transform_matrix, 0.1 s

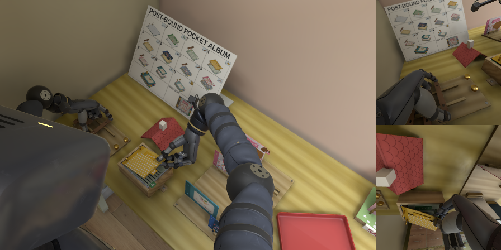R 449 90 92, -77 60 -21, -7 -42 -91, 0, tips 15 41 124, 23 53 125, 6 53 124, -10 43 56, -22 42 51. L 496 371 26, -9 -40 -91, -98 21 0, 56, tips 15 1 125, 15 -96 125, 7 -45 62, -10 -43 56, -22 -42 51. Base. Camera 61 -177 896, 54 26 -80, 45 -89 2
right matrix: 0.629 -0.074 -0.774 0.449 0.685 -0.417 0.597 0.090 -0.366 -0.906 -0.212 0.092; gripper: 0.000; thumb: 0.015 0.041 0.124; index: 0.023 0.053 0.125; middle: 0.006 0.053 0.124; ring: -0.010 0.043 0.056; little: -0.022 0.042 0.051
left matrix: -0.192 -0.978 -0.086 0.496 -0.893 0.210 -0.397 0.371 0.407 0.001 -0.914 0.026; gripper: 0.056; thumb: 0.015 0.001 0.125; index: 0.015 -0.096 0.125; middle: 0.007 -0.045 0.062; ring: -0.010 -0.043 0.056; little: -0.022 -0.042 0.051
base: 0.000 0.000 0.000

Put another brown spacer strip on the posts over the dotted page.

right matrix: 0.630 -0.074 -0.773 0.450 0.685 -0.417 0.598 0.090 -0.366 -0.906 -0.212 0.092; thumb: 0.015 0.040 0.124; index: 0.023 0.054 0.125; middle: 0.006 0.055 0.124; little: -0.021 0.042 0.051
left matrix: -0.192 -0.978 -0.086 0.496 -0.893 0.210 -0.397 0.371 0.406 0.000 -0.914 0.026; gripper: 0.041; thumb: 0.016 -0.016 0.125; index: 0.016 -0.080 0.127; little: -0.021 -0.042 0.051
